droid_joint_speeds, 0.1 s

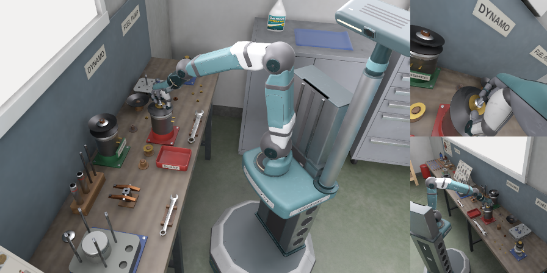R joints 55 2 117 23 15, 367 -395 164, 14 6 -99, 40 -92 0, 22, tips 17 21 107, 17 71 108, 6 45 64. Torso joints 483. Base. Camera 667 636 986, -32 -65 -68, -90 44 1

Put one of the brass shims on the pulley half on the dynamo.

[0.00, 0.00, 0.00, 0.00, 0.00, 0.93, 0.002, -0.025, 0.015, -0.003, 0.015, 0.005, 0.000, 0.000, -0.009, 0.000, 0.000, 0.000, 0.00]
